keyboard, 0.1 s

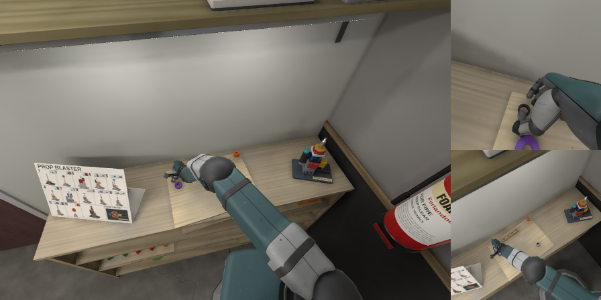R -281 902 553, -50 87 -5, -8 0 100, 21, tips 17 22 106, 17 72 108, 6 44 74. Base. Head 11 51. Camera 927, 0 78 63, 100 0 0

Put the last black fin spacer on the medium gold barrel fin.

> d1 f5 w1
